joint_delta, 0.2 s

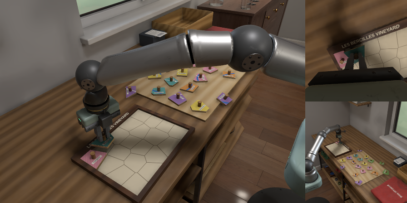R joints -43 62 -13 45 7 70 47, 619 431 59, 10 -3 -99, -21 -98 0, 13. Torso joints 405. Camera 175 722 555, 51 -62 -60, -79 -61 -4

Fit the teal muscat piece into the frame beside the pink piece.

R500504501504500490499487
